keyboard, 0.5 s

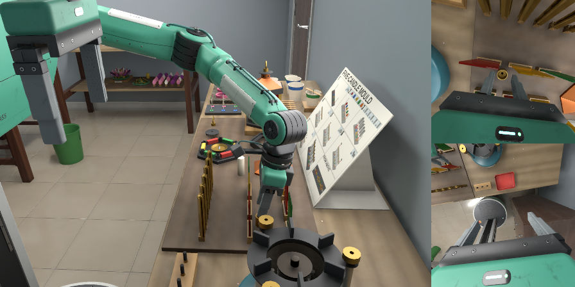R -164 141 375, 0 100 0, -7 0 -100, 110. L 92 507 663, -20 98 1, 8 0 100, 38. Base. Camera 575, -2 45 89, 100 3 0

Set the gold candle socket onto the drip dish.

L> f9 s1
